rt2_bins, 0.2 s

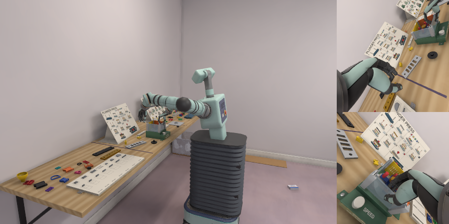R 488 3 124, 3 3 -100, 100 2 3, 16, tips 12 25 105, 20 54 106, 5 54 105. L 465 388 251, 0 0 -100, -88 48 0, 23, tips 12 -22 105, 20 -57 105, 6 -57 105. Base. Camera -335 1812 687, 38 -90 -22, -92 -39 1

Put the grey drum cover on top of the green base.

0 128 128 141 128 128 128 201 128 128 128 128 128 128 128 128 128 128 128 128 128 128 128 183 128 128 128 128 128 128 128 128 128 128 128 128
